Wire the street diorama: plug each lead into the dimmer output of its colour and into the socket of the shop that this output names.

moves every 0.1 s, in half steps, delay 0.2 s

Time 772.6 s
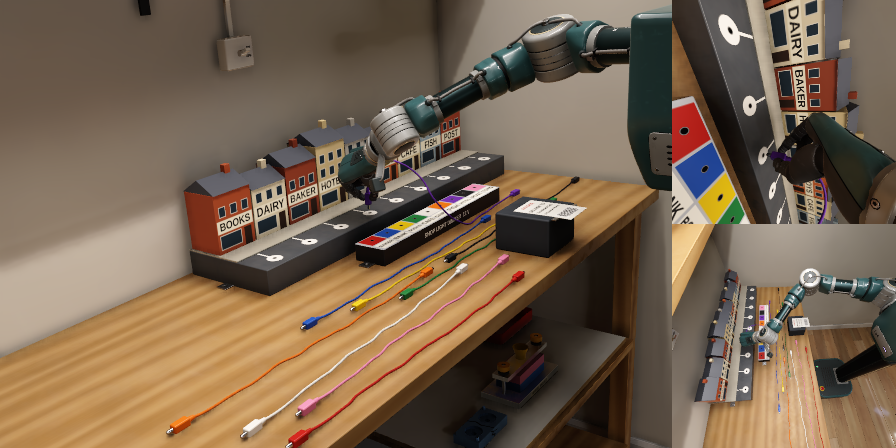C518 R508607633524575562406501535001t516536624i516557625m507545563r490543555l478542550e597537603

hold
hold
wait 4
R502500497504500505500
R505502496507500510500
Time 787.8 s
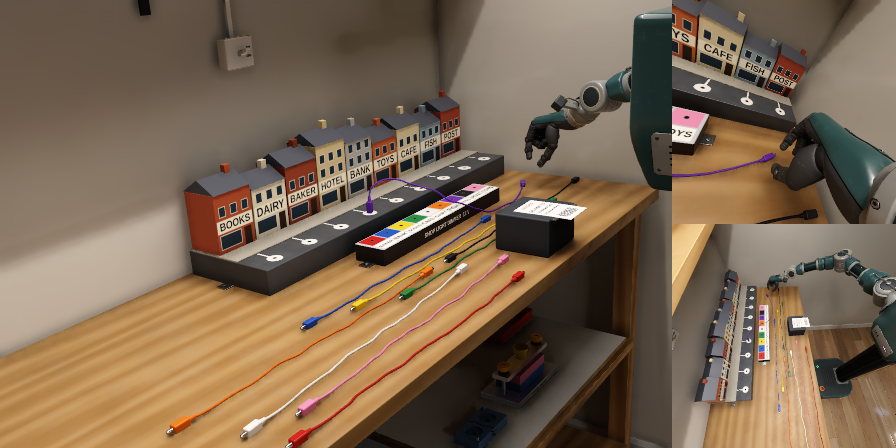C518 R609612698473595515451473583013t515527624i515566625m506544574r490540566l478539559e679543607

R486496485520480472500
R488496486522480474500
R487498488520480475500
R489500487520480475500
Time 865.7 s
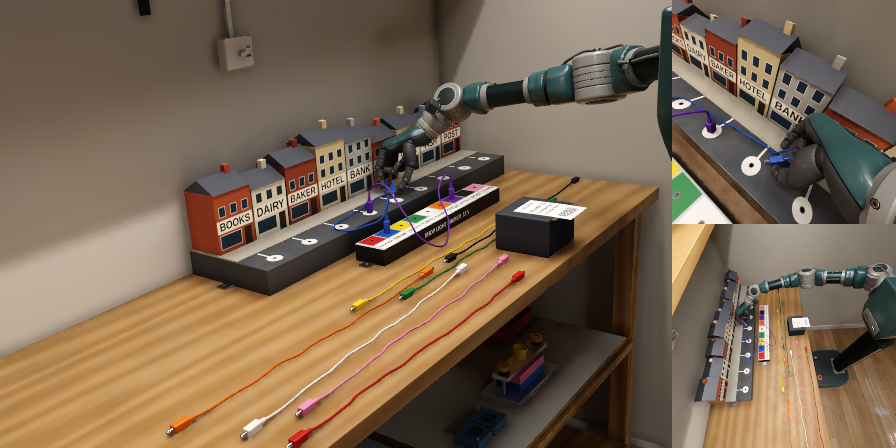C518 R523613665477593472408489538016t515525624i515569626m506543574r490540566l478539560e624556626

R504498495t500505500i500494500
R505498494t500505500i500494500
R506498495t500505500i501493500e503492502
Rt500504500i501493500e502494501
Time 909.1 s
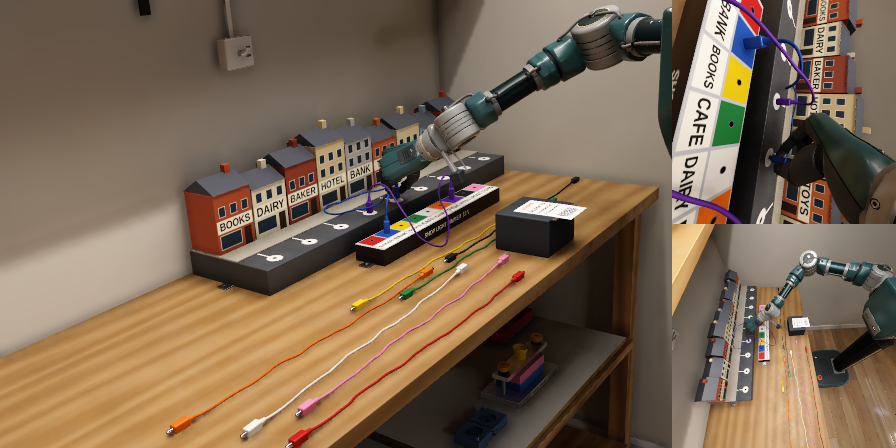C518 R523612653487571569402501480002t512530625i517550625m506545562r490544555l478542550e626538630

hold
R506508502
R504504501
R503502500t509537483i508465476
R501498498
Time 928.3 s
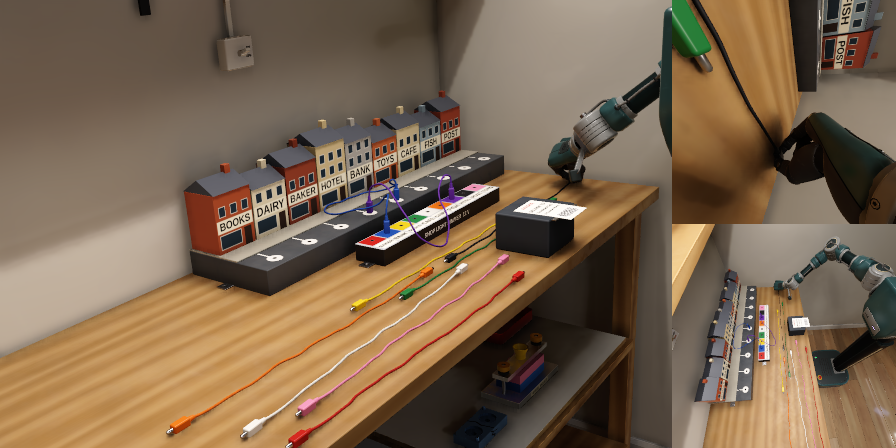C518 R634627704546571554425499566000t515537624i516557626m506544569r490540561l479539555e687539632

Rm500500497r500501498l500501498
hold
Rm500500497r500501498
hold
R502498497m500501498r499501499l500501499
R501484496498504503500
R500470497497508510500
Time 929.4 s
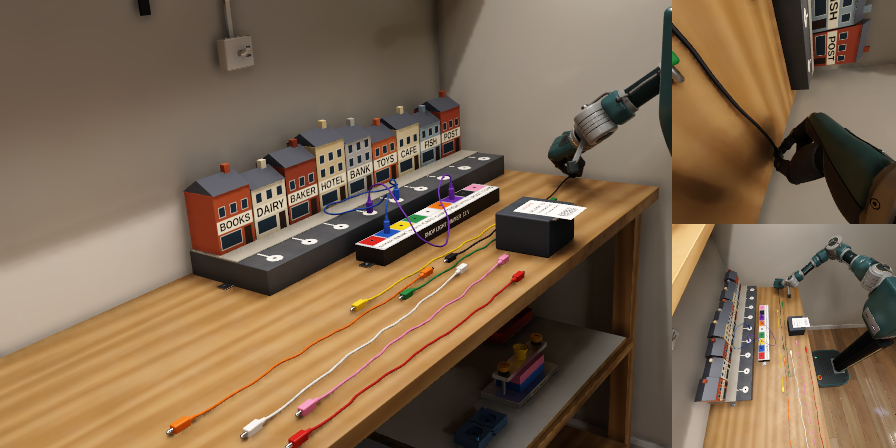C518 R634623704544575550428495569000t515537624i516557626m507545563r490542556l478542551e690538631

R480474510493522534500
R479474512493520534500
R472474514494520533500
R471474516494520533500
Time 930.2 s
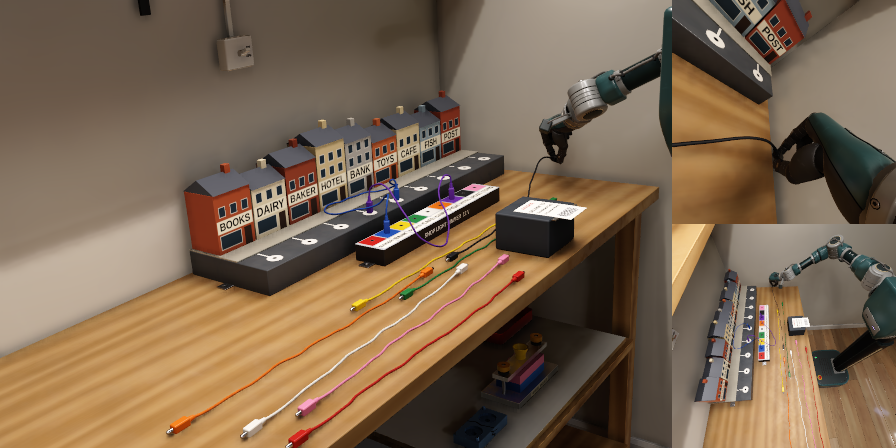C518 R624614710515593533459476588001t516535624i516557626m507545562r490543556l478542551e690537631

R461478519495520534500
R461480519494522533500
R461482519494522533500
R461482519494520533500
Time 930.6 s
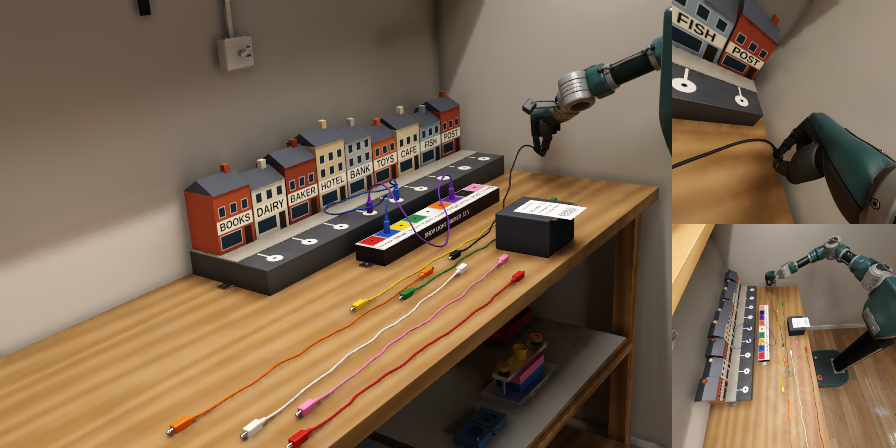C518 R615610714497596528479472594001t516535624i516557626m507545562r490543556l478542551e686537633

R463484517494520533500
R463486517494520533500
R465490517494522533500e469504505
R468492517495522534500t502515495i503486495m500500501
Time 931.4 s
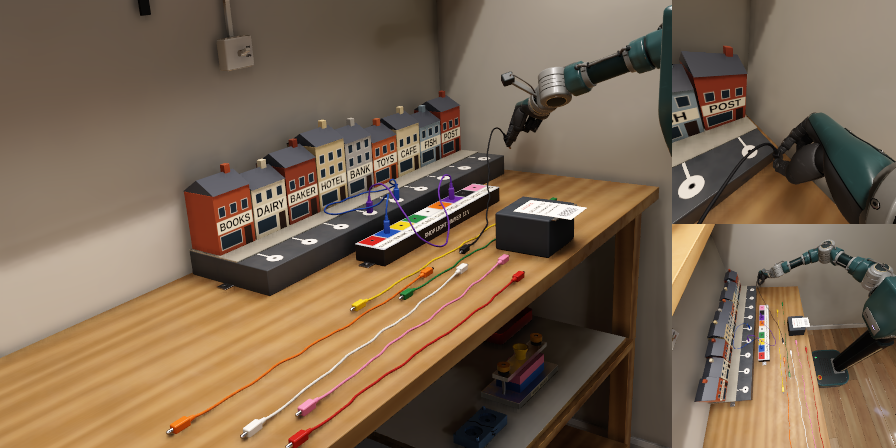C518 R599605722460588526520481596001t516535624i517557626m507545563r490543556l478542551e675540635

R484506505494520533500
R488508503493518530500
R493508500495514524500
R496506499498510516500
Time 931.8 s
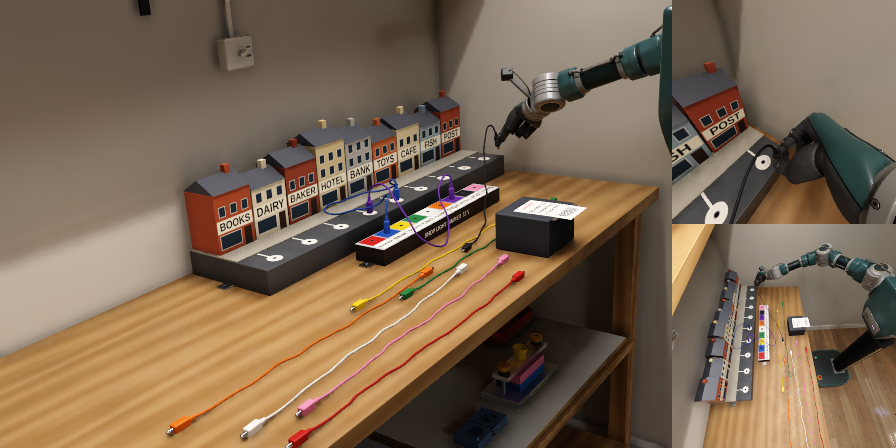C518 R594606725444578529537492592000t515535624i518557626m507545563r490543556l478542551e671544635

R498502499499506509500
hold
R501498496
hold
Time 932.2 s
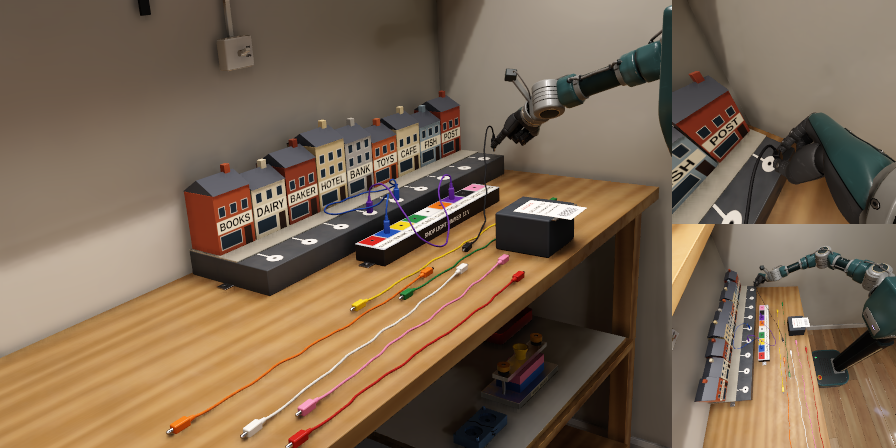C518 R592607726437571532545500589000t515535624i518557626m507545563r490543556l478542551e670547635

Rt504515495
hold
hold
hold
hold
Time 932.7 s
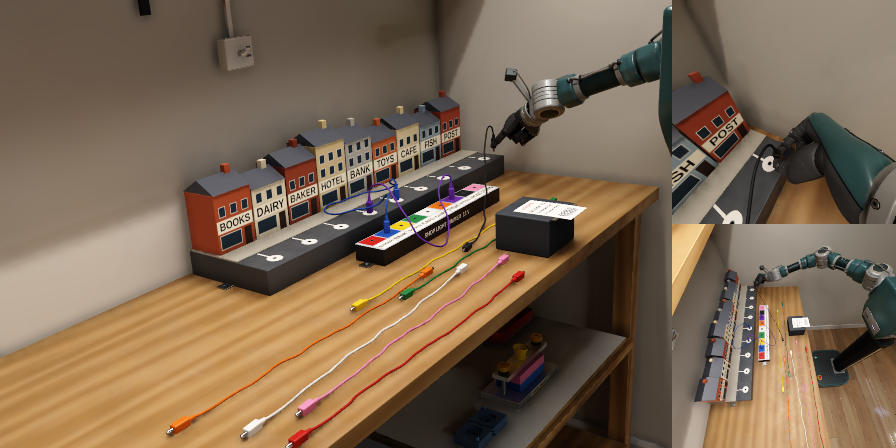C518 R592607726437571532545500589001t516535624i518557626m507545563r490543556l478542551e670547635

R486504502499500502500
R473510510496500505500
R469514512496500505500
R479512509498500503500
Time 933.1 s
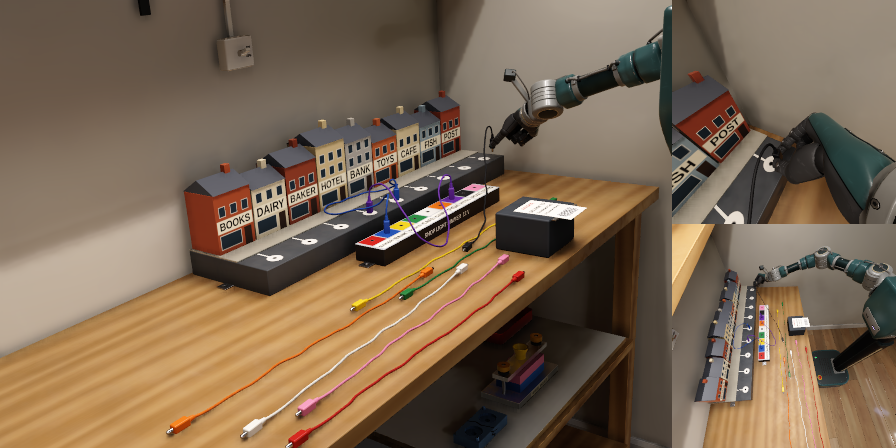C518 R590608726436570531545501589001t516535624i518557626m507545563r490543556l478542551e669547635

R490512503499500502500
R498510499
R501510496e488502499
R501508496
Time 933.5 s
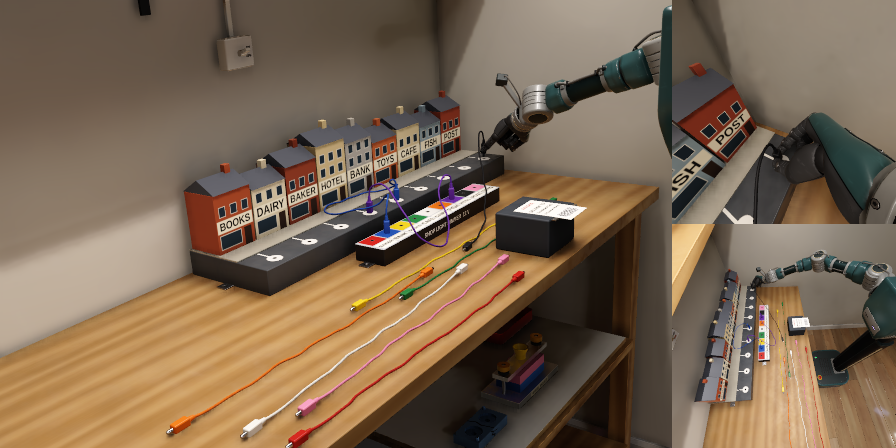C518 R586611729435570530545504589001t516535624i518557626m507545563r490543556l478542551e662550635

R501504496
hold
Rt502518493i501482493
Rt503521492i502479491
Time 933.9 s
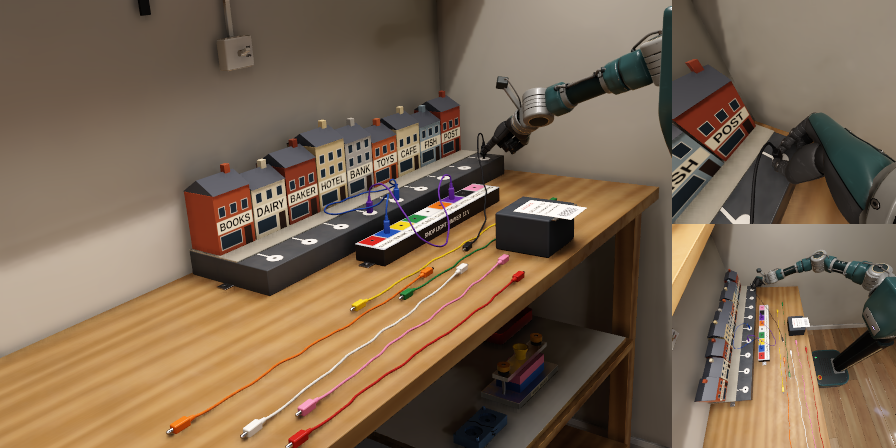C518 R586612728435569530545504589000t517535624i518557626m507545563r490543556l478542551e661550635

Rt503524490i504477489
R499502494t503526489i505474488
Rt503529487i505471486
Rt503530486i506470485
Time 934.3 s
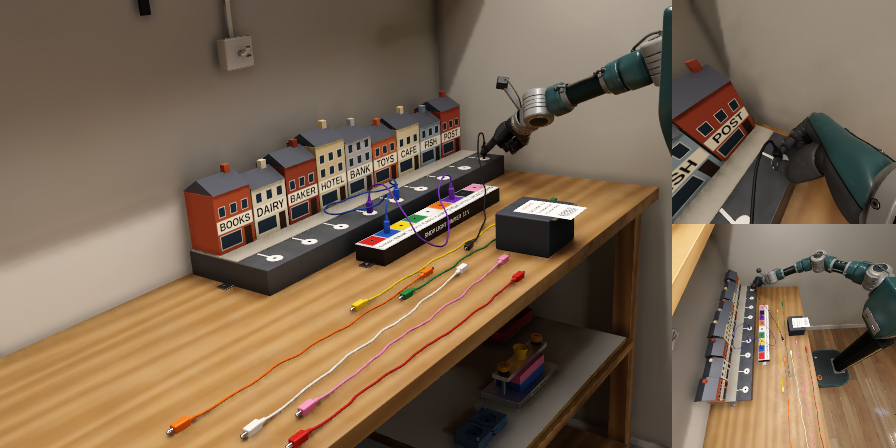C518 R587613729435569530545503589000t518536624i516557626m507545563r490543556l478542551e661550635

hold
Rt502529486
hold
hold
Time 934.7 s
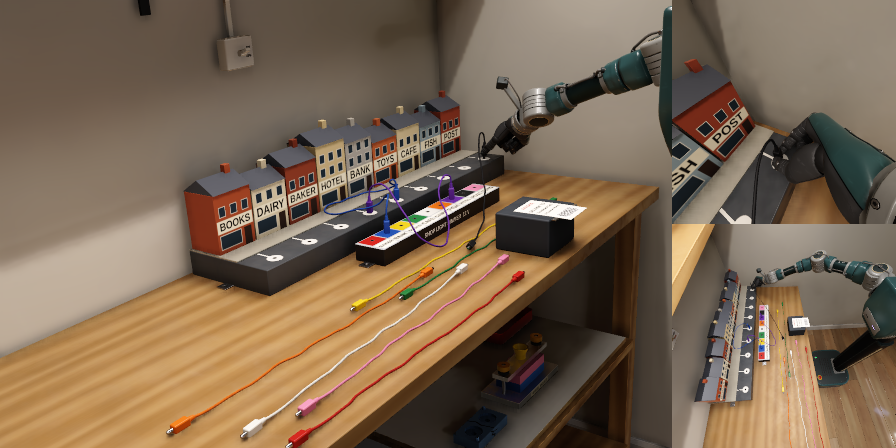C518 R587613729435569530545503589000t518537624i516557626m507545563r490543556l478542551e661550635

R496510492504500495500
R495516489509500491500
R494520488
R493524490
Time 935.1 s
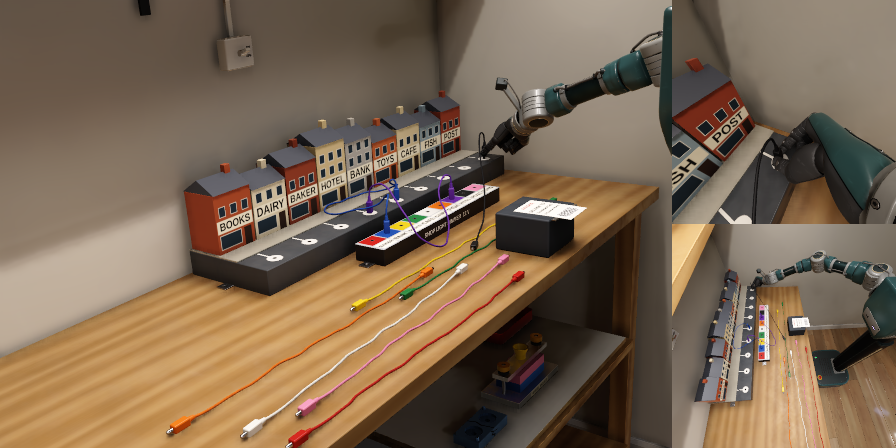C518 R586613729436570532545501589000t518537624i516557626m507545563r490543556l478542551e661550635

Rt500527487i506469484
hold
hold
R495510494500498493500t499529486i507465481
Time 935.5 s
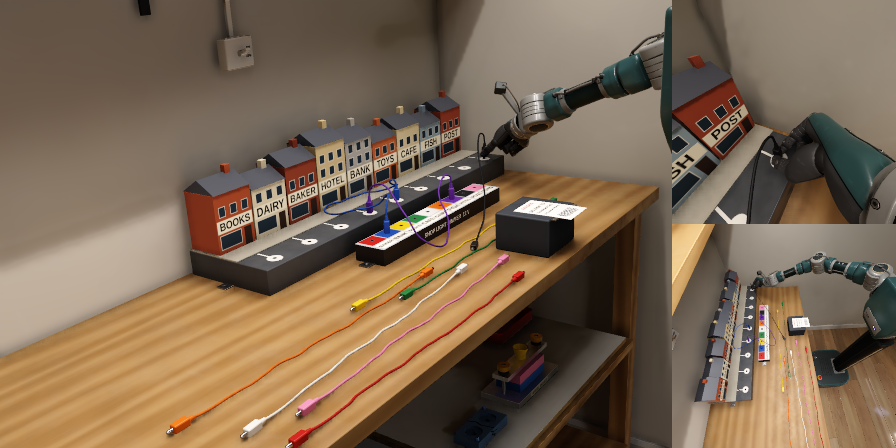C518 R586614728437570534546498589000t520538623i516558626m507545563r490543556l478542551e660552635

R495504494501498488500t498530485
R495504494500500490500i507465480
R496506492499500494500
R494514491
R494522491500498500500
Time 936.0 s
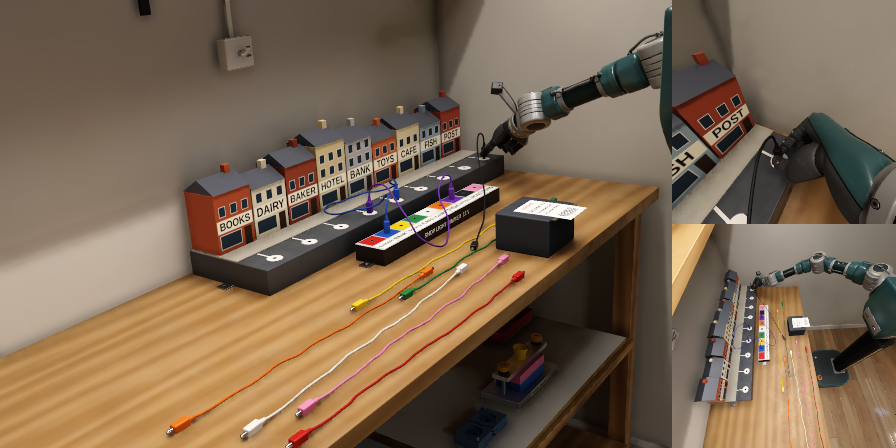C518 R586614728441573534546495589000t519538623i516558626m507545563r490543556l478542551e659551635

R495526489503498502500
R495526486505498504500
R493524490498498496500t500530484
R489522495489498487500
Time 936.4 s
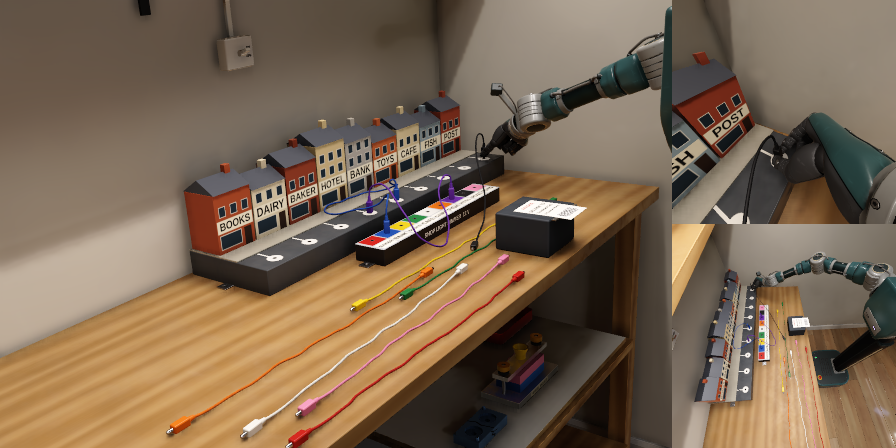C518 R586614728440572536546494589000t519539623i516558626m507545563r490543556l478542551e659552635

R489518495491498491500
R494518491497498500500
hold
R494518491
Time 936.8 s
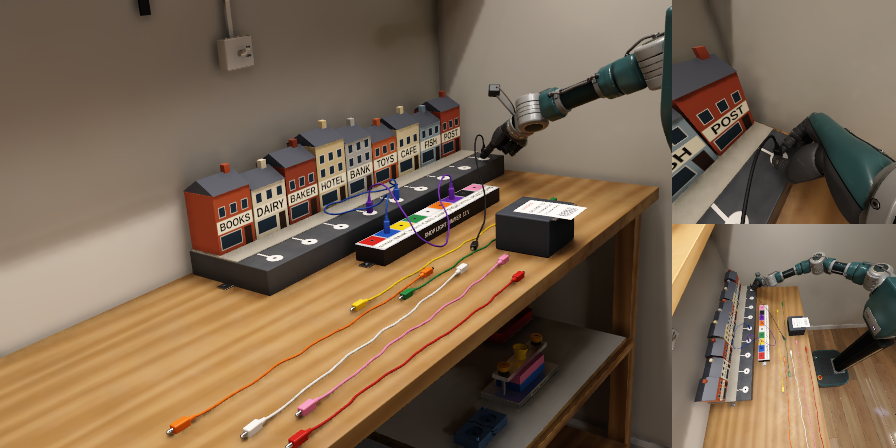C518 R586615728442574534545494589000t520539623i516558626m507545563r490543556l478542551e658552635

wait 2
R493520490
R494524491
R494526491502500501500
R494528488505500504500e495514496
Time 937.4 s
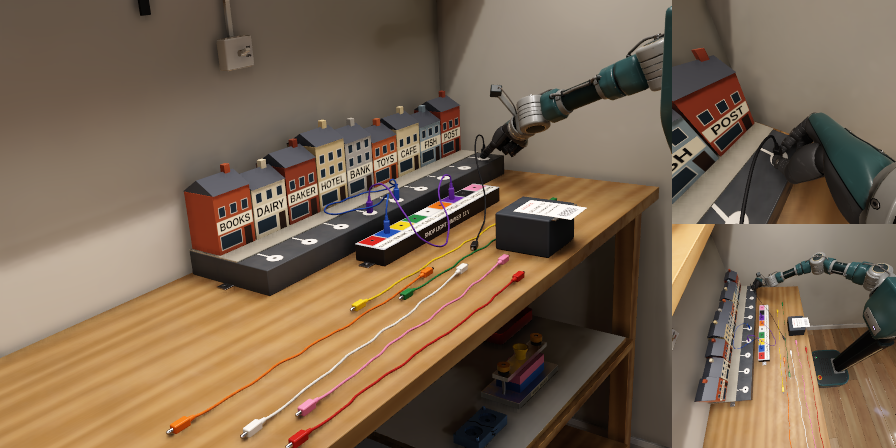C518 R586615728441573535545494589000t520539623i516558626m507545563r490543556l478542551e658552635

R494528488505498504500e497512498
hold
R493526493494498495500
R490526493487498491500
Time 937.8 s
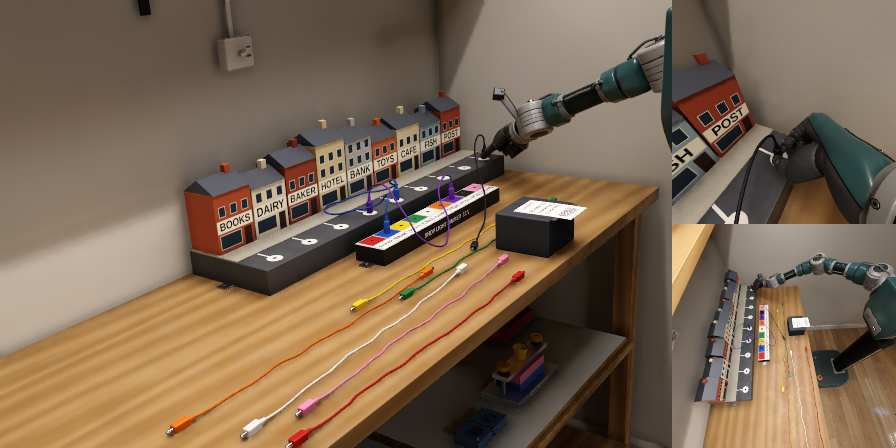C518 R586615728439569539546491588000t520539623i516559626m507545563r490543556l478542551e659553635

R489526495485498487500
R487526493488498486500
R489526492491498489500
R490528493
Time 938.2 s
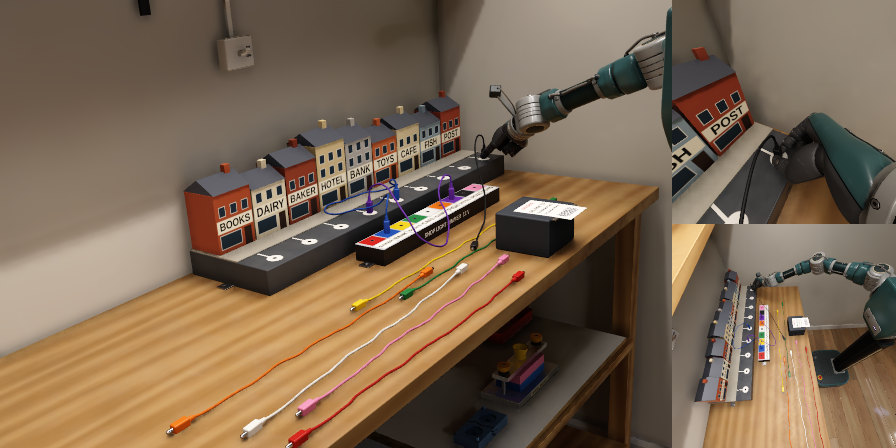C518 R586615728443574535546494589000t520539623i517558626m507545563r490543556l478542551e657551635

R493530493499498502500
R494530491500498507500
R494530491499498504500
R493528490497498500500
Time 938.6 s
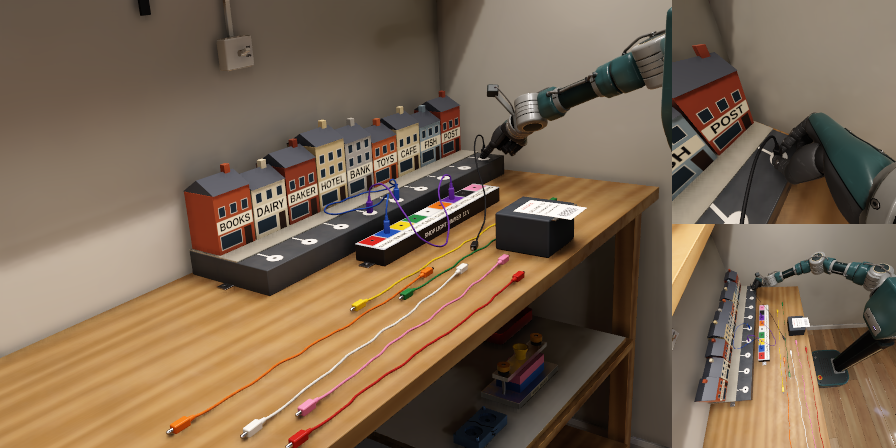C518 R586615728443574535546493589000t520538623i517558626m507545563r490543556l478542550e656551635

hold
hold
R495524494
R496520495
Rt500530485i506465481
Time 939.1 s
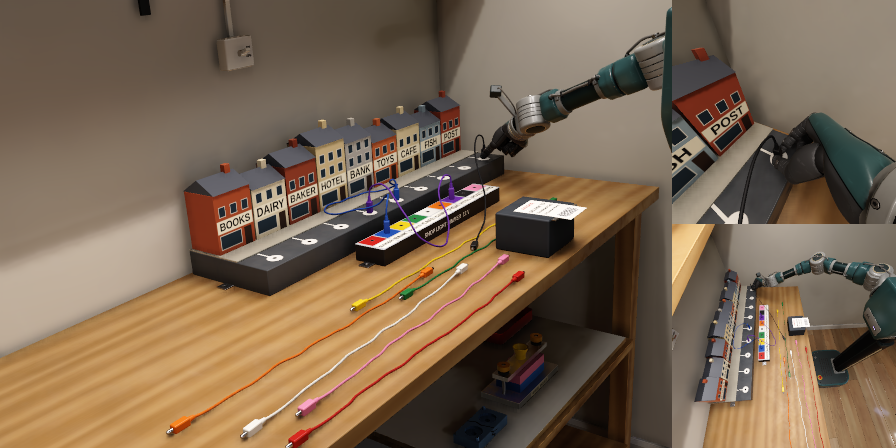C518 R586615728441573535546494589000t520538623i517558626m507545563r490543556l478542551e658552635

R496520495
R496514495
R496508495
R496498495
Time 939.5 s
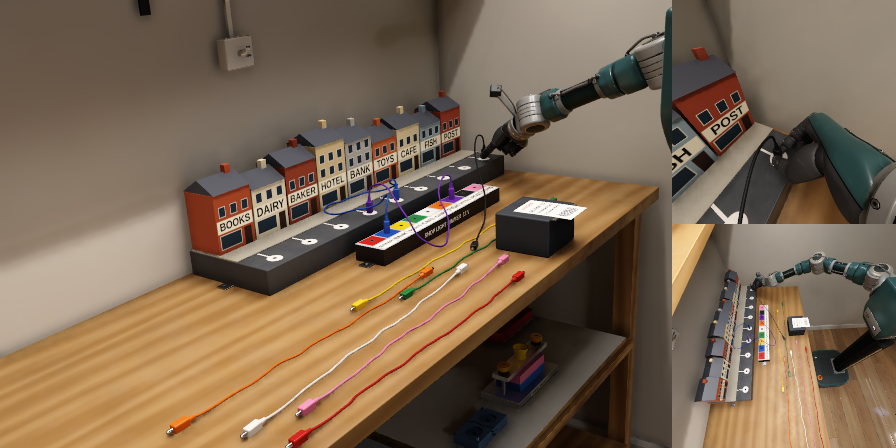C518 R586615728441573535545494589000t520538623i517558626m507545563r490543556l478542551e658551635

R499492494
R499490494
R499492494
Rt501527488i506468484
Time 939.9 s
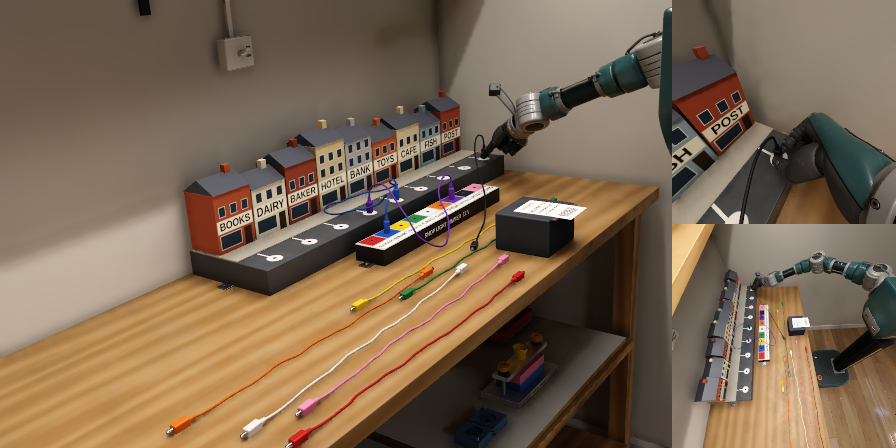C518 R586615728442574534545495589000t519538623i516558626m507545563r490543556l478542551e659551635

Rt501529486i507465482
Ri507465481
hold
hold
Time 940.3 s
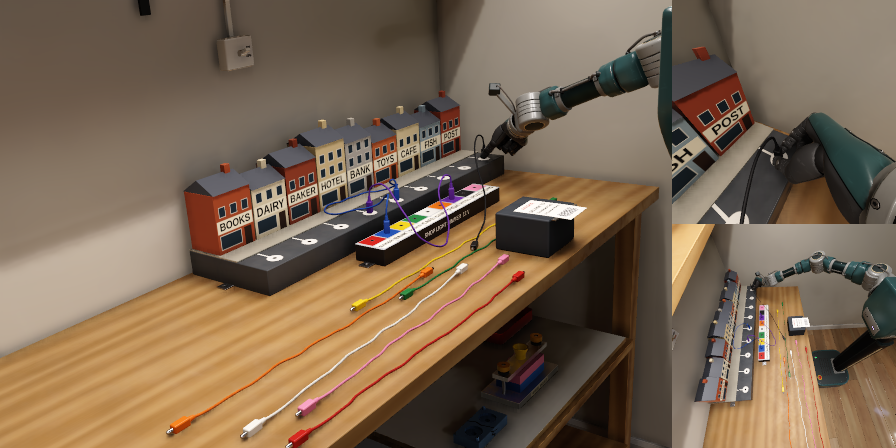C518 R586614728442574533545495589000t518538623i516558626m507545563r490543556l478542551e659550635

R501498496
R501500496t501523490i505473487
R501500496t500508497i501490497
Rt500499500i500501500
Rt500499500i500501500
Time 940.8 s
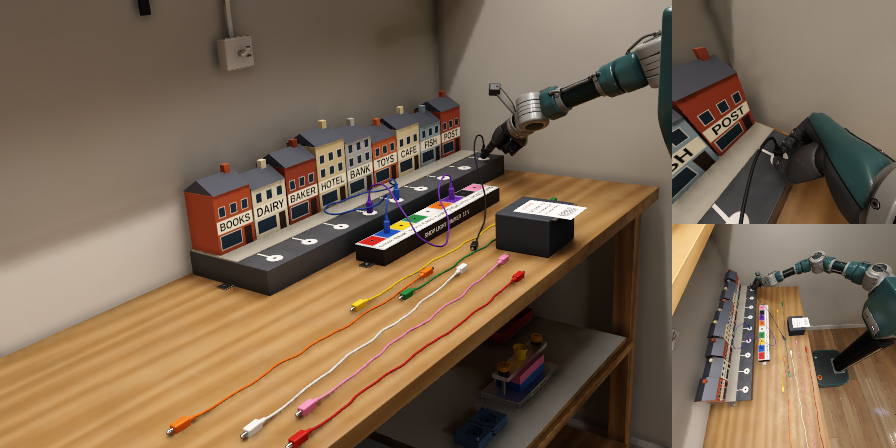C518 R586614728442574534545495589000t518538623i516558626m507545563r490543556l478542551e659550635

Rt500498500i500501500
Rt500498500i500501500
Rt499494500i499505499m500500502r500499501l500499501
Rt498491500i499509498m500500504r500499502l501497503
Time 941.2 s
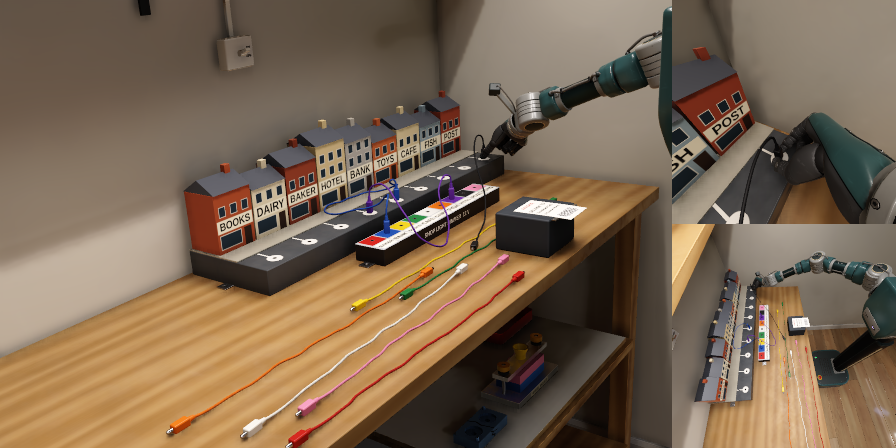C518 R586615728442574533545495589003t518536624i515561627m507545563r490543556l478542551e659550635

Rt498493501i500507499m500499504r500498506l500499504
Ri500503500m500499507r500499504l501498504
R504496495t498498500i500499500r500497504l501499505
R514478488t498498500m499501504r500499505
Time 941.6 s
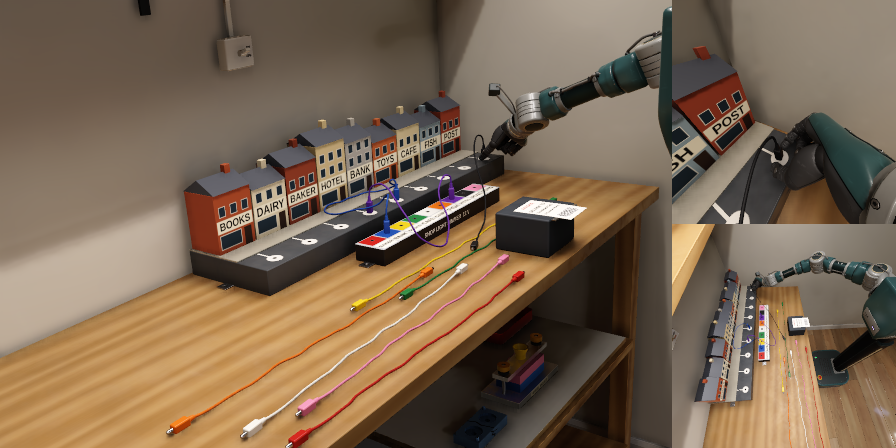C518 R586615728442574533545495589013t517528624i515569625m507544567r490541560l478540554e659551635

R522456479t498499500i500498500m499500504r500500505l500500504e542470503
R518434469502496501500t500507499i501494499m500500502r500501503l500500502e552458503
R505426459500490500500t502519495i503483495m500500499r500501499l500501499e552462500
R494434451500478500500t500503499i500496499m500500501r500500501l501500500e551470498
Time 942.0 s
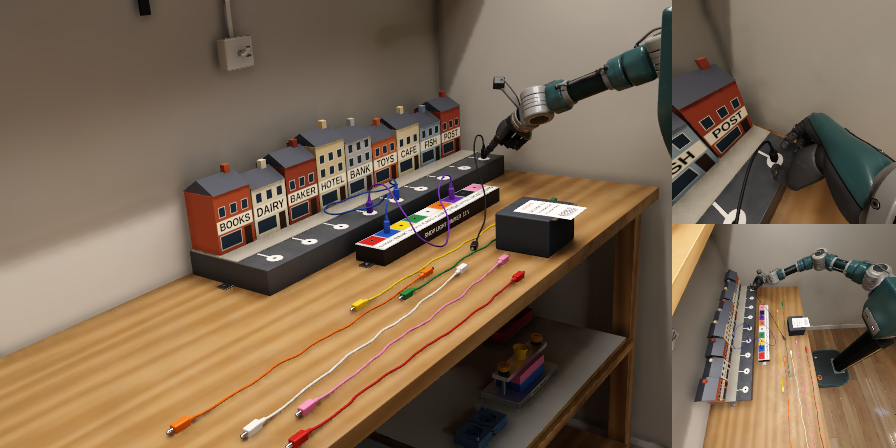C518 R589609726442574534545495589014t515527624i515568625m506544573r490540565l479539559e664548636

R490450446497466500500t500493502i499505502r500500501l500500501
R489466443497460500500i498510503
R488476442499460502500
R487482439499462502500
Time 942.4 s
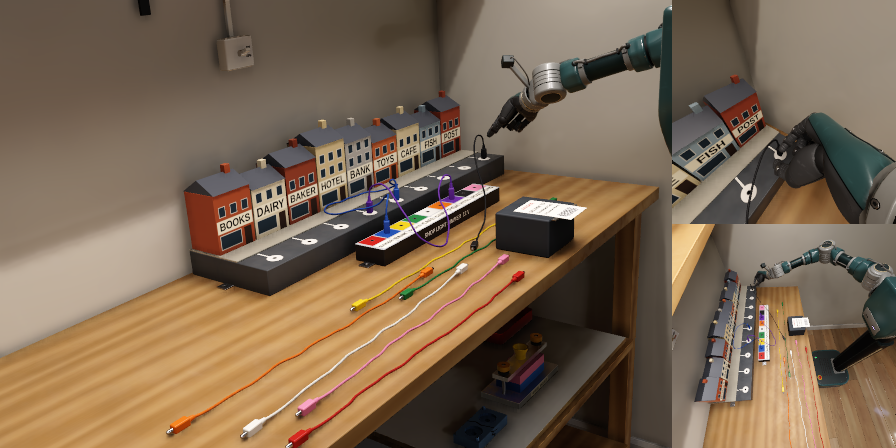C518 R587597715437574522528496596008t515531624i516563625m506544574r490540566l479539560e676540635

R487486436499462502500
R485488432499460502500
R483490428497460500500
R482494425497462500500
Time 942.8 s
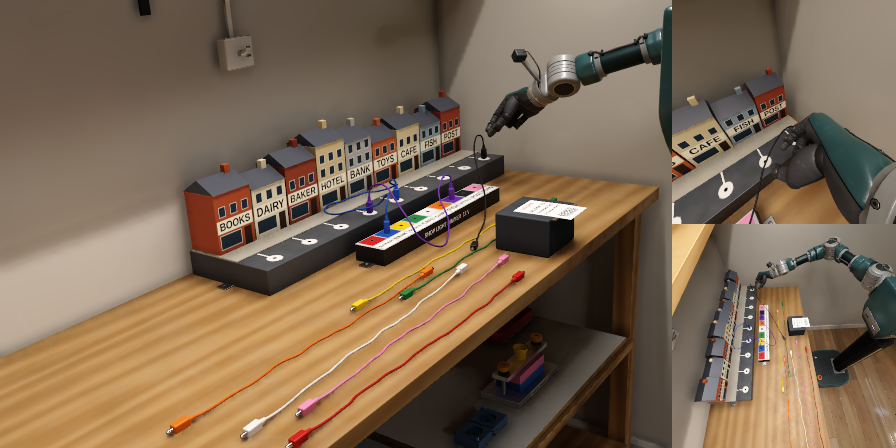C518 R584594703433574504501496600013t515527625i515566625m506544574r490540566l478539560e684537633

R484496424499462502500
R482500420499460502500
R480502419500460500500e504488501
R479504416500460500500
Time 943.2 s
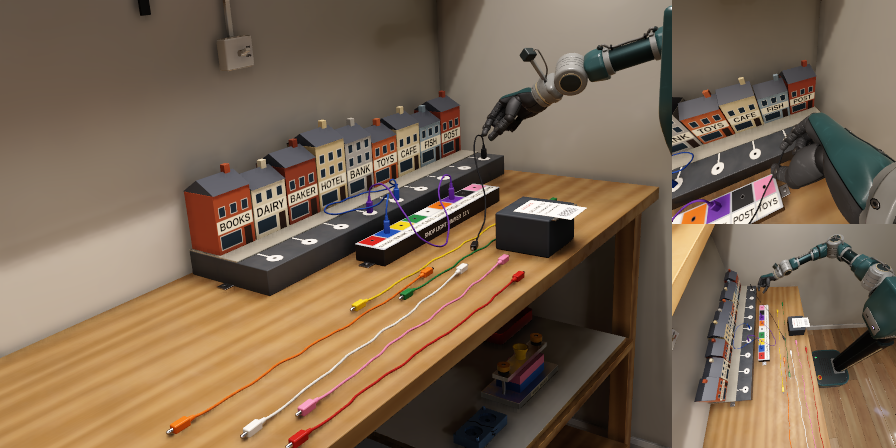C518 R581593687434573484474498596013t515527625i515566625m506544574r490540566l478539560e688535632

R478506415497462500500
R479510413497460500500
R479512413499460502500
R479514416500460500500
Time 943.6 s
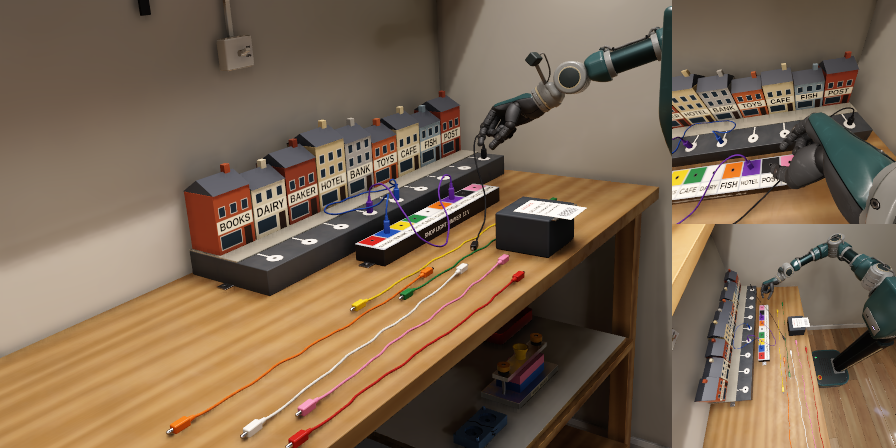C518 R577594671441573466449499586013t515527625i515566625m506544574r490540566l478539560e689535631

R478516418498460499500
R479518420497460500500
R479520420499462502500
R481522424499462502500
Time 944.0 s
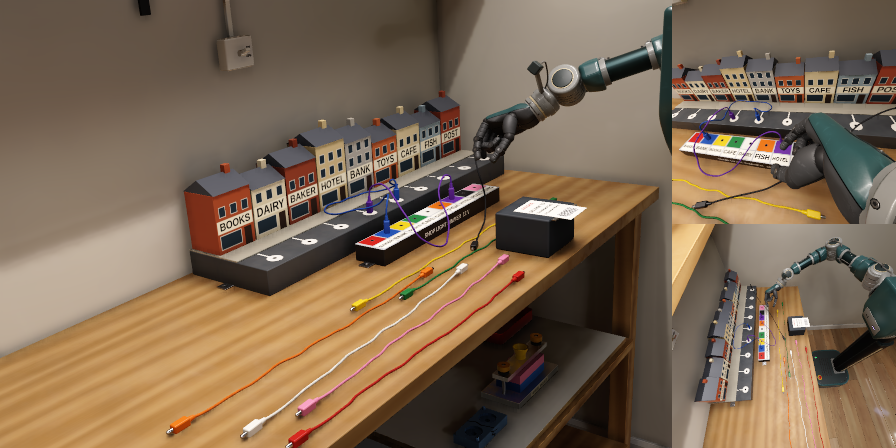C518 R572598653453573450426500568013t515527625i515566625m506544574r490540566l478539560e687539632

R481524427499460502500
R482526433499462502500e460522508
R483528435500462500500
R483530438500462500500
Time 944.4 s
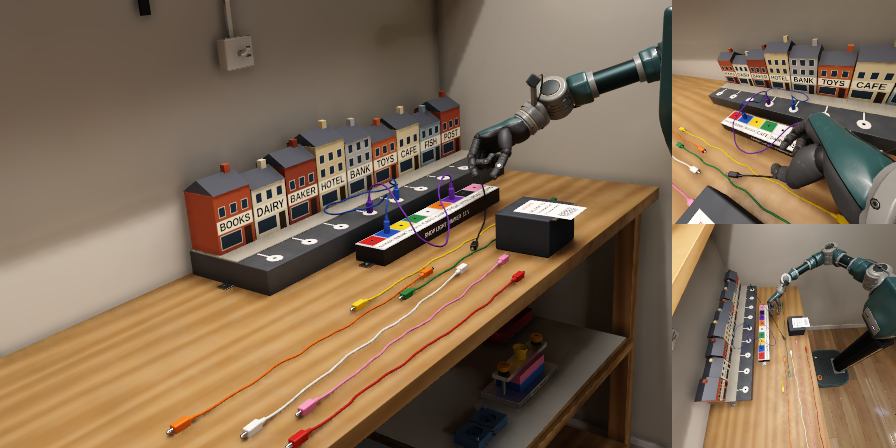C518 R569603638468572438411499545013t515527625i515566625m506544574r490540566l478539560e682544633

R484538437498462499500
R485550439497466500500
R485558442499472502500
R490556456500484500500
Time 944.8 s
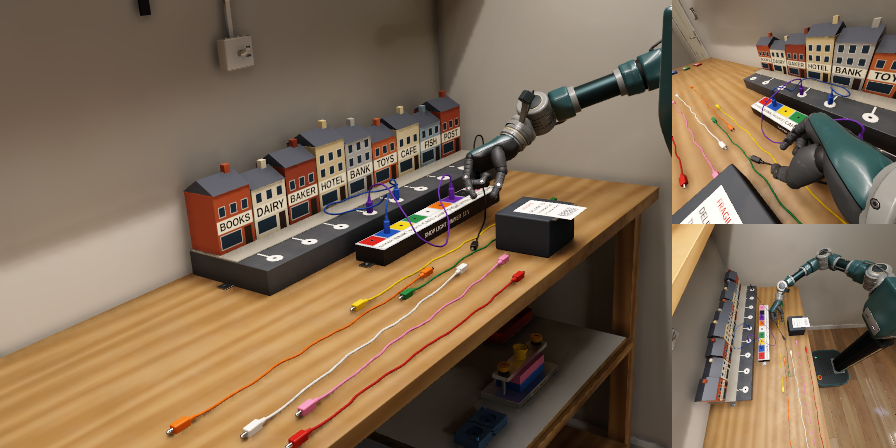C518 R566611625486571431402500519013t515527625i515566625m506544574r490540566l478539560e672549634

R494542471
R499522484
R500508493
hold
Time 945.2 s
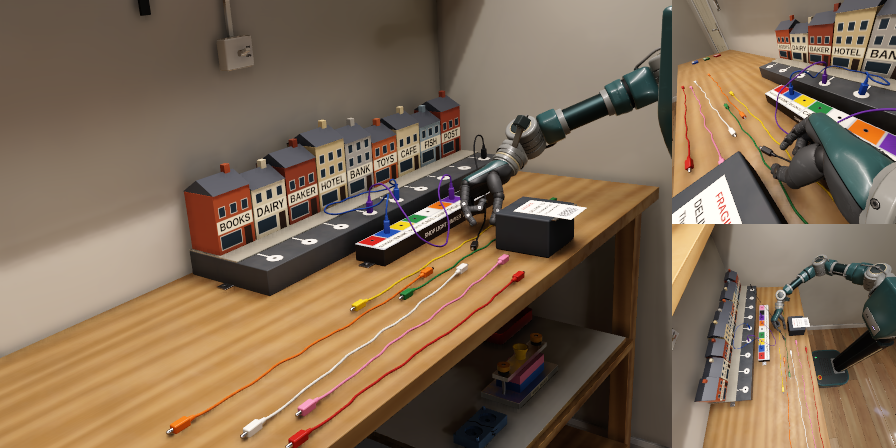C518 R564621617493571430400500509013t515527625i515566625m506544574r490540566l478539560e665557633

hold
hold
R489500487500492500500
R479504478500484500500e464508499
R472510470500482500500e452512498
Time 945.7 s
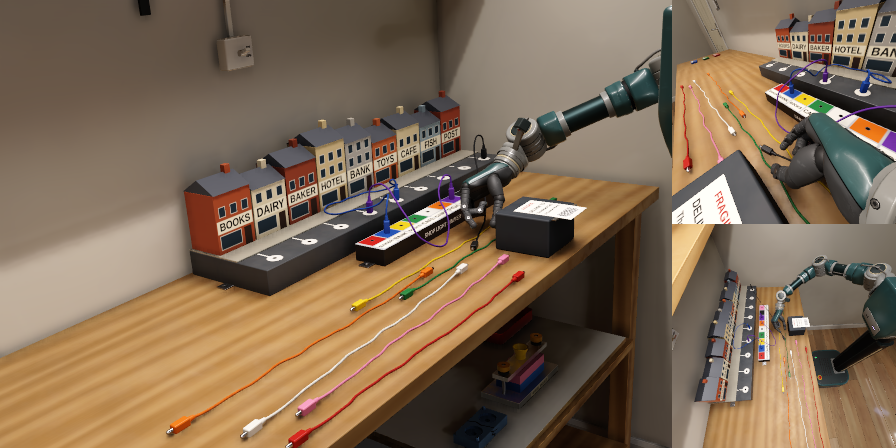C518 R564622617493571430400500510013t515527625i515566625m506544574r490540566l478539560e665557633

R475512470500482500500e454510496
R483514473500486500500
R488516479502492501500
R496522482
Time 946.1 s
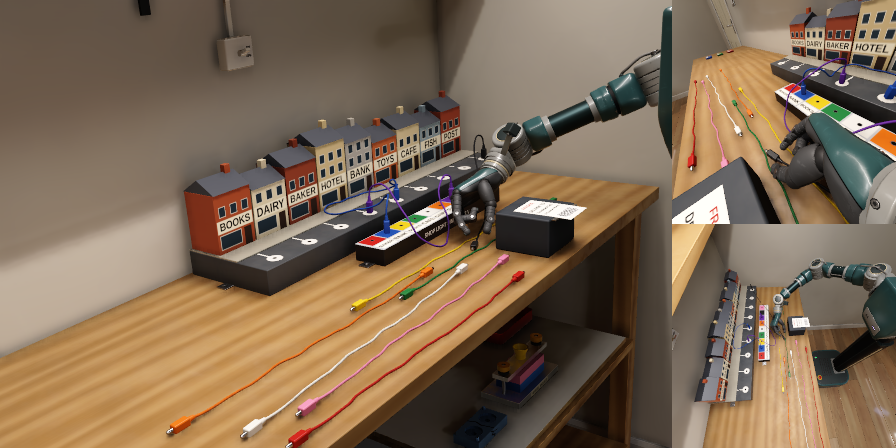C518 R559624612502570429400500498013t515527625i515566625m506544574r490540566l478539560e657559633

R501520486
R501512491
hold
Rt499500499
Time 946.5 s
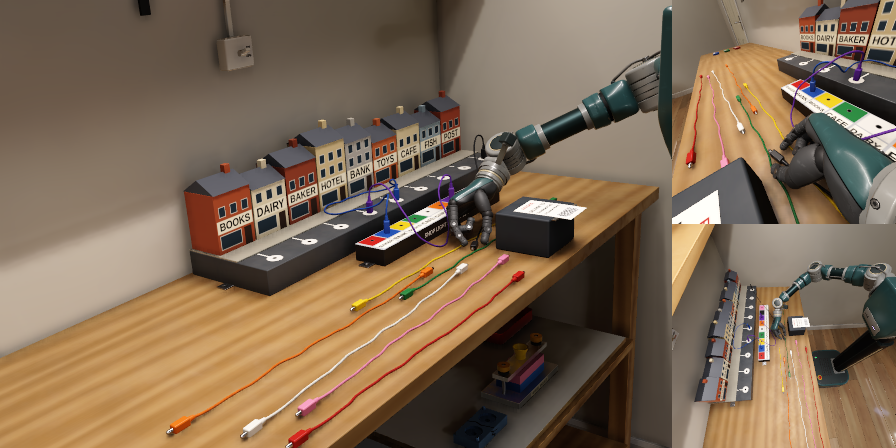C518 R558628609504571430400500494013t516527625i515566625m506544574r490540566l478539560e654562632

Rt498501499
R502502494
hold
Rt498502500i500497500
Rt499504500i500495500
R501500496i500495500
Rt499505500i500495500
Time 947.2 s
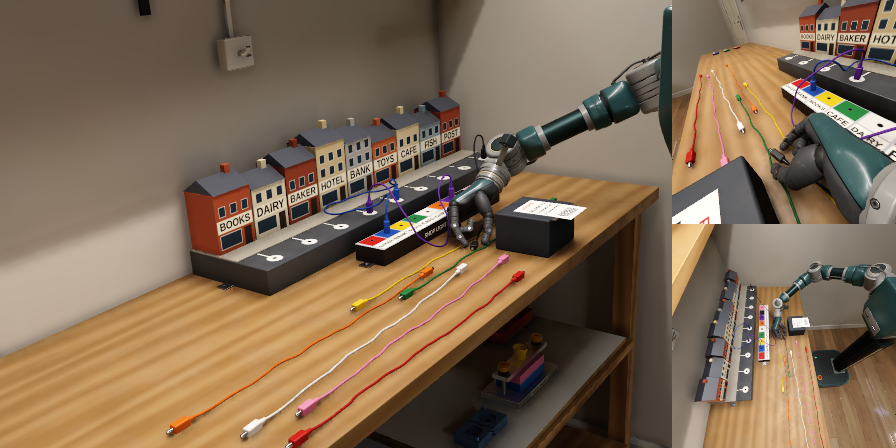C518 R558628609504571430400500494012t516527624i515565625m506544574r490540566l478539560e654562632

R499500494500500500500t499505500i501495500
Rt499505500i501495500
R500500497t499502500i500502500
R500500500t498502499i499504499
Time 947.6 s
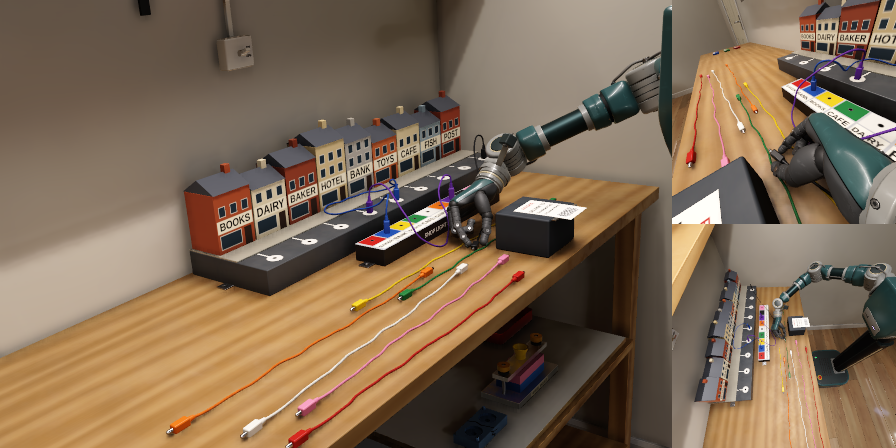C518 R558628608504571429400500494006t516530625i516559626m506544574r490540566l478539560e654562632

R500500500i499505499
R500500503i499502500
hold
Rt499504500i500497500
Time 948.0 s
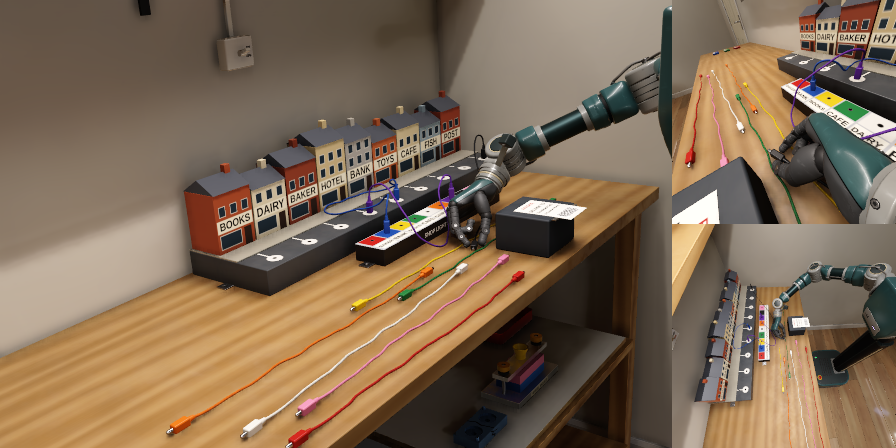C518 R558628609504571429400500494006t516532624i515562625m506544575r490540566l478539560e653562632

R500498500i500495500
hold
Rt500504499i501496499
Rt501513495i502487495m500500497r500500497l501500498
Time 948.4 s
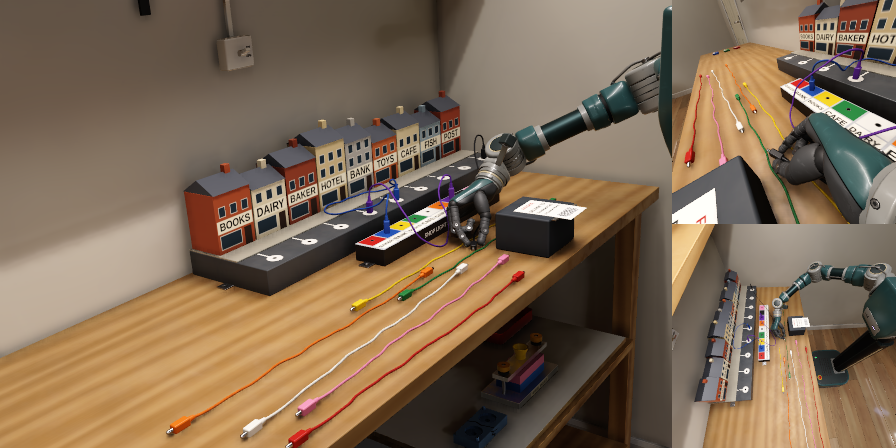C518 R558628609504571429400500494003t515534624i515560626m506544574r490540566l478539560e653562632

Rt501514495
Rm500500497r500500497l501500497
Rt502513496i502487495m500500497r500500497l501500497
Rm500500497r500500497
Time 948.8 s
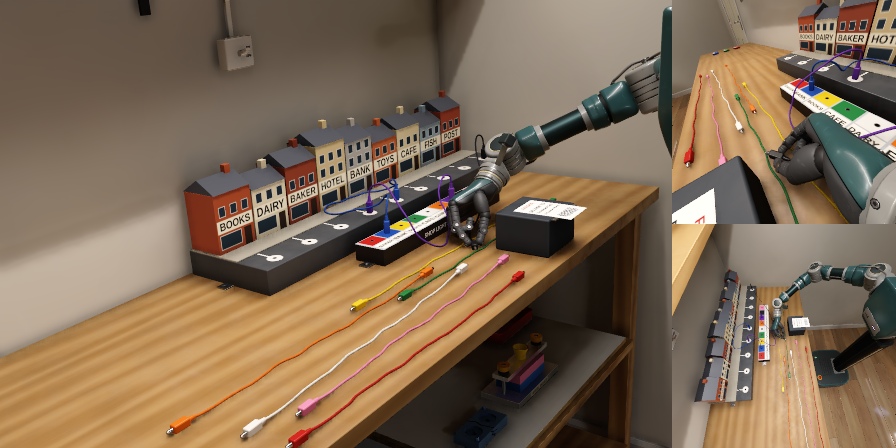C518 R558628609504571429400500494000t515536624i516558625m506544572r490540564l479539558e653562632

Rm500500497r500500497l500500498
Rm500500497r500500497l500500498
hold
Rm500500497r500501497l500501498
hold
Rm500500497l500501498
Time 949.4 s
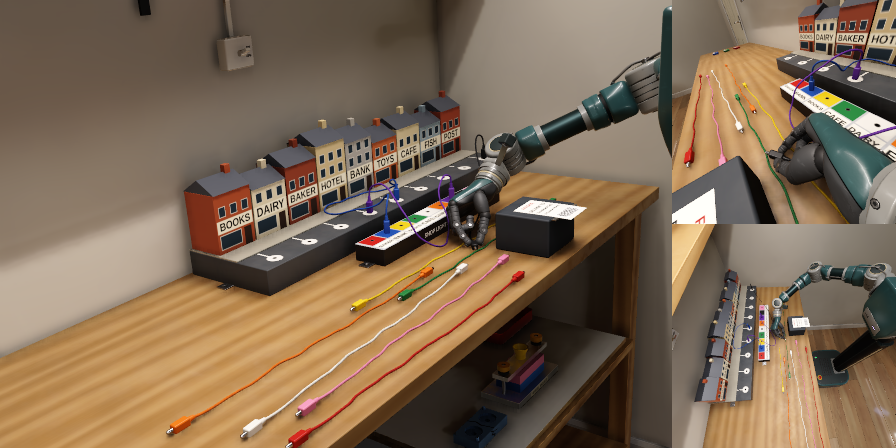C518 R558628609504571429400500494000t515536624i516558625m506544567r491540559l479540554e653562632

R501486496502500501500
R502462497504498501500m500501498r499501499l500501499
R502430501511496505500
R502404504517492510500e524446518
R503390507525488513500t503515495i502486495m500500499r500502499l500501499e524436518
